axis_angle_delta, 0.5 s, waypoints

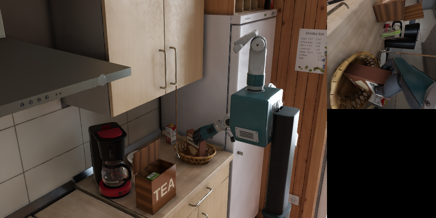R 427 -190 136, 67 -26 -69, 34 94 -2, 40, tips 16 17 125, 21 73 125, 4 73 125, -12 73 122, -27 71 109. Camera -448 1336 985, 56 -75 -35, -81 -59 -2

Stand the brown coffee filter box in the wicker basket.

position: 0.0 0.0 0.1; rotation: 0.00 1.00 0.08 0.3; gripper: 6.2; thumb: -0.1 -1.2 0.0; index: 0.0 1.4 0.0; middle: 0.0 1.3 0.0; ring: 0.0 1.4 0.0; little: 0.0 1.8 0.0
